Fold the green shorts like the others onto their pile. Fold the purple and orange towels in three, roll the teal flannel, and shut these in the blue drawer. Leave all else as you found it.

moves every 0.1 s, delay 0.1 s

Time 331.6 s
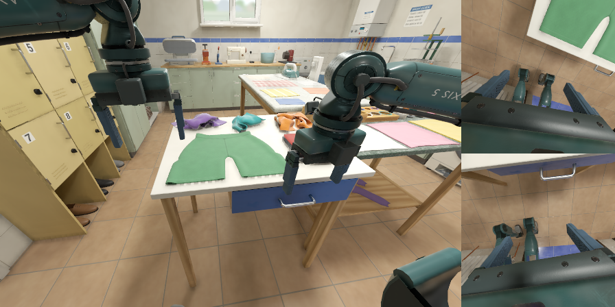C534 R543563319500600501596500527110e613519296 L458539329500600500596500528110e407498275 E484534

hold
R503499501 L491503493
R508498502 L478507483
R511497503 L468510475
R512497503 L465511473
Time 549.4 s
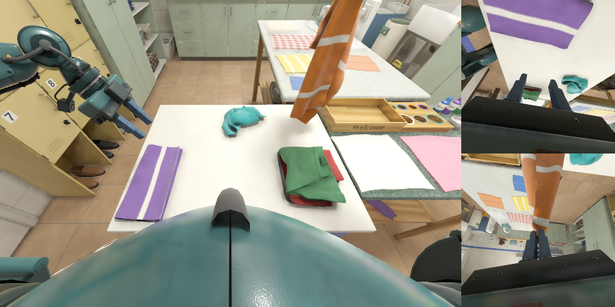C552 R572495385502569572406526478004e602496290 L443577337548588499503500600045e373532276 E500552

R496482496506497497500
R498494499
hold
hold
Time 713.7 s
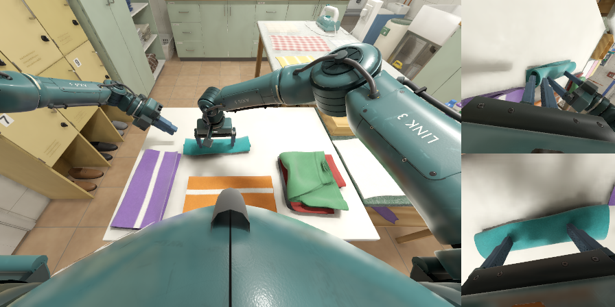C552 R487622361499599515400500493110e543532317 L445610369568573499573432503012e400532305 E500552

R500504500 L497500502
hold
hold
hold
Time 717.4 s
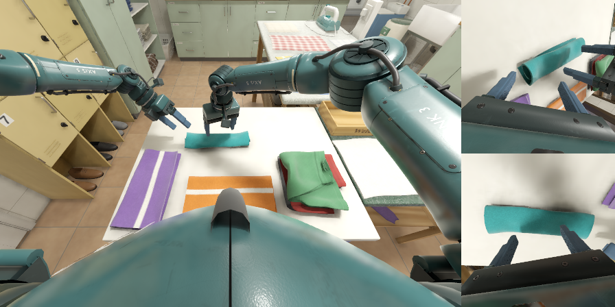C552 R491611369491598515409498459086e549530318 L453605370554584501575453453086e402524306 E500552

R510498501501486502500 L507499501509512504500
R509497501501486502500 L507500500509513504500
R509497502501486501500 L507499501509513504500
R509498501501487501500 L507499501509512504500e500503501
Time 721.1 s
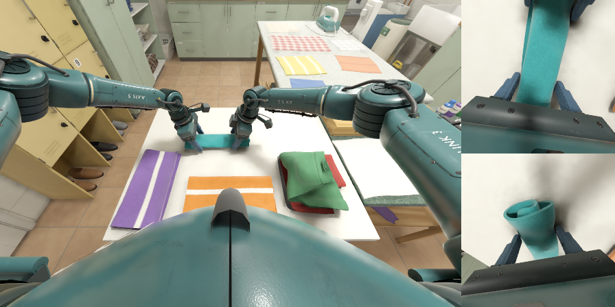C552 R503625370470595508503510401071e568545316 L469624369529595510503510401071e414532313 E500552

hold
R500500497500500500490 L501500496500500499487
R500501494501500500490 L501500493501500499500
R500500495501500501490
R500500498500500500495
R501500500500500500500 L500500500
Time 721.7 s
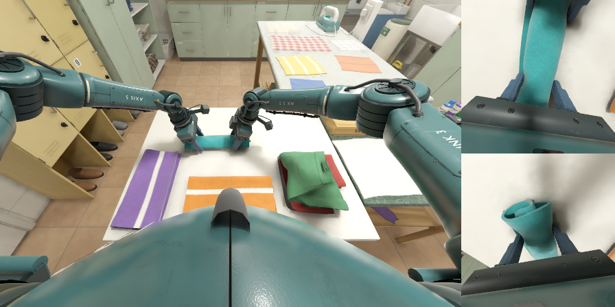C552 R503625369470595509503511401060e569544316 L469624367530595511503510401058e413531312 E500552

hold
hold
hold
hold
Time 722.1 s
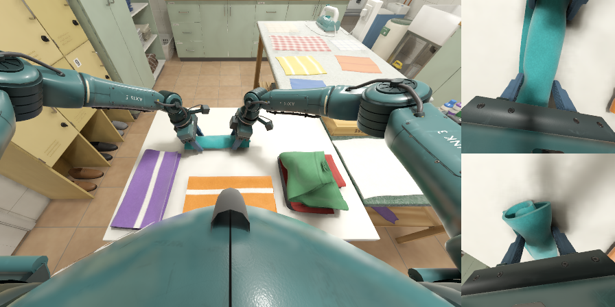C552 R503625368470595509503511401057e570544316 L469624367530595511503510401058e413531312 E500552

hold
R500500501
R500500502
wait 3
R500500496502500500490 L500500498502500501490e495502498
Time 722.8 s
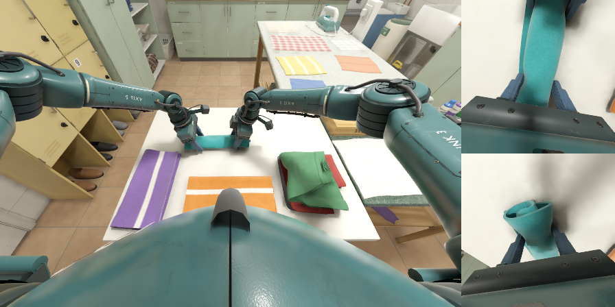C552 R503625369470595509503511401057e569544316 L469624367530595511503510401058e413531312 E500552

R500500493503500499500 L500500496504500501500
R500500495
R500500498501500500500 L500500499501500500497
hold
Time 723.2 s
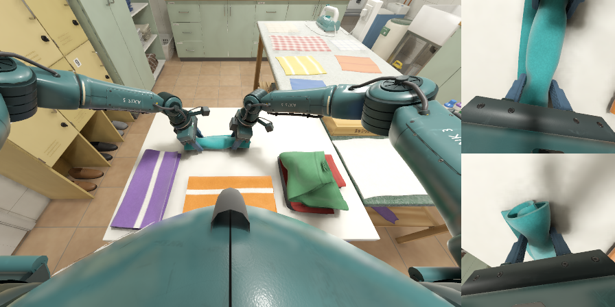C552 R503625367471595512503513401047e571543316 L469624366529595514503514401048e411531312 E500552

hold
hold
hold
R500501498502500500490 L499500497503500500490
R500501496504500500500 L499500494504500500500e494495497
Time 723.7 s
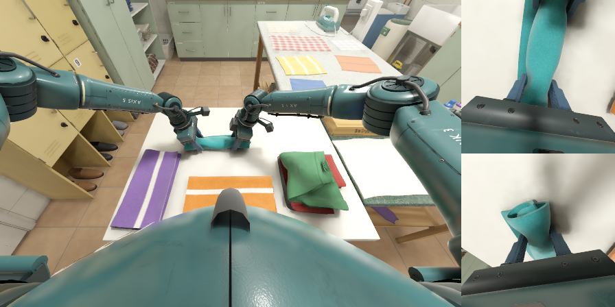C552 R503625367470595512503514401047e571543316 L469624366529595514503514401045e411531312 E500552

R500500496504500500500 L499500495503500500500e494498497
R500500499502500500497 L500500498e496501498
hold
R500500500
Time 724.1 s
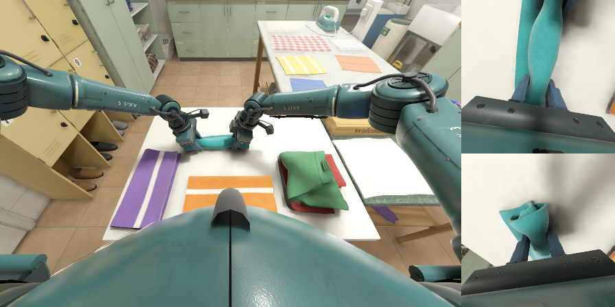C552 R503624366470594516503518402034e573541316 L469624365529594518503518402035e409529311 E500552

hold
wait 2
R500500499498500500500 L500500499499500500500
R501500497496500500500 L501500497497500500500
R501500495494500500500 L501500496494500500500
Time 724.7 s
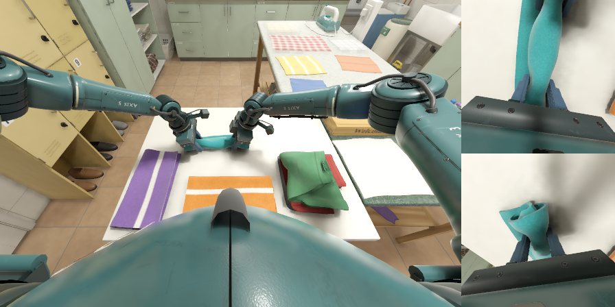C552 R503625366470594516503517402034e573542316 L469624364529594518503517402035e409530311 E500552

R502499494493500500500 L502500495492500500500
R502499493491500500500 L503500493491501500500
R503500492490500500500 L503499492490501499500
R503500491489500500500 L503499492489500499500
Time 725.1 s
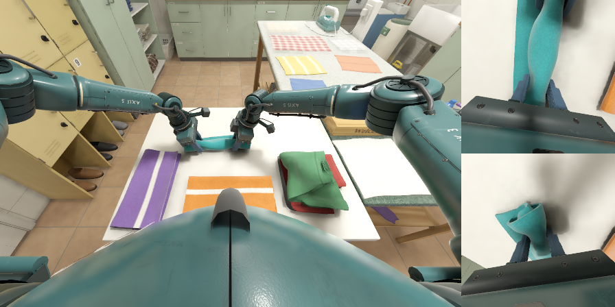C552 R504624363470595506503507400034e572543316 L470624362529595508503507400035e410532311 E500552

R503499491489500500500 L503499492489500500500
R503498491489500500500 L503499492490501500500
R503499491490500500500 L503499492490501500500
R503499491490500500500 L503500491490500500500
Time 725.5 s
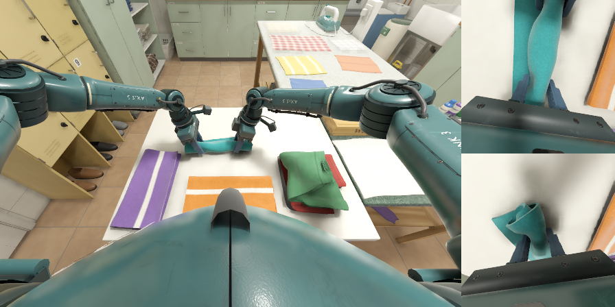C552 R505624360470595491503492400034e571545316 L471623359530595493502492400035e413535312 E500552

R503499491489500500500 L504499491489500500500
R504499491489500500500 L504499491489500500500
R504499491490500500500 L504499491490500500500
R503499491490500500500 L504499491490500500500
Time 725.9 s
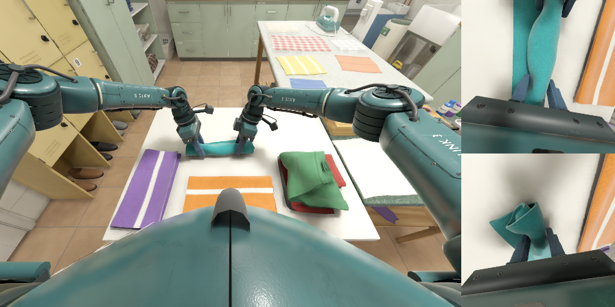C552 R507624356470593477503477403034e569547316 L472623355530593479502477403035e416537313 E500552

R503498491489500499500 L504499491489500500500
R503499492489500499500 L503499492489500500500
R503499492490500500500 L503499492490500499500
R502499491490500500500 L503500491490500499500
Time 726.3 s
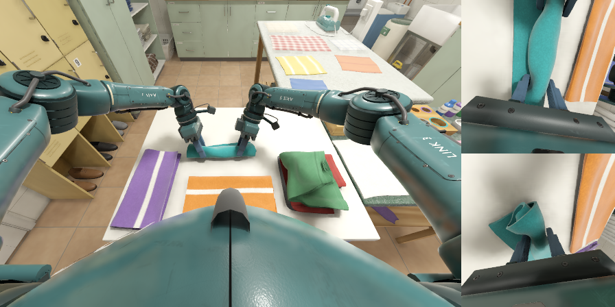C552 R508623353471589463502462407034e565549316 L474622352530589465502463407035e421540315 E500552

R503499492490500500500 L503500491489500500500
R502499492489500500500 L503500491489500500500
R503499492489499500500 L503500492489500500500
R502499492490499500500 L502501492490500500500
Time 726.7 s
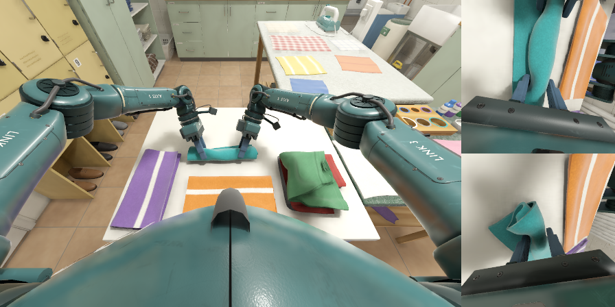C552 R509623349471582451502449414034e561552316 L475622349531582452502449414035e425544315 E500552

R502500494492500500500 L502501493491501500500
R501500495494500500500 L501501494493500500500
R501500496495500500500 L501502495495500500500
hold
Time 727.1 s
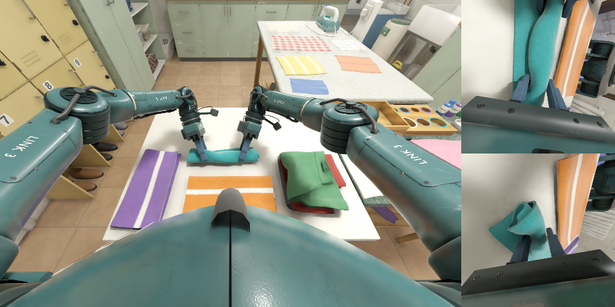C552 R510622347471576441502439421034e555555315 L476621346531576443502439421035e430548316 E500552

hold
hold
R500497497500500499519 L500499496499500501517
R500494495500500498500 L500495493
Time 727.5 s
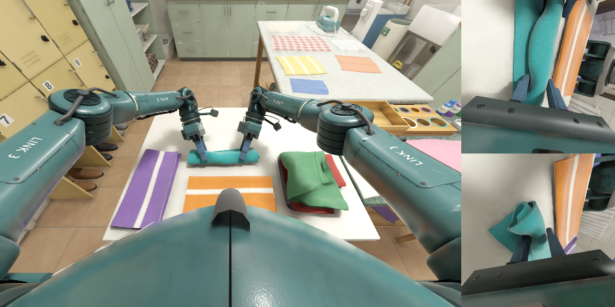C552 R510622346471574439502437422034e554556315 L476621346531575441502438422034e431549316 E500552

R501495496
hold
hold
hold
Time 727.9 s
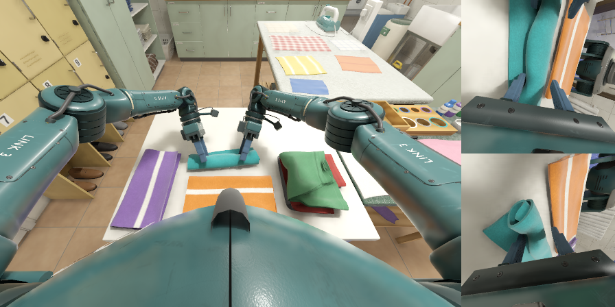C552 R510620345472575440501437422053e558554316 L476620344531574441502437422051e428547316 E500552

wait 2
R500498502500500500514 L500499502500501500515
R500496504501500500500 L500497505501501500500
R499494507502500501500 L500494508503500500500
R500493509503500501500 L500493510504500500500
